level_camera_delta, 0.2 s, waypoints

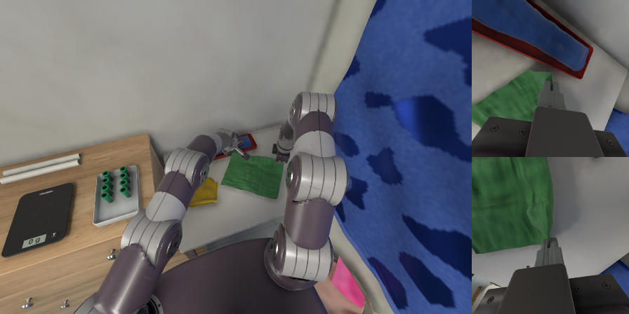R 203 739 552, 2 99 16, 20 -17 96, 3. L -4 718 605, 16 86 48, 78 -41 48, 2. Base. Head -20 52. Camera 823, 0 79 61, 100 0 0

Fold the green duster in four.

R500500500500500500499 L500500499500500500498 B500500500
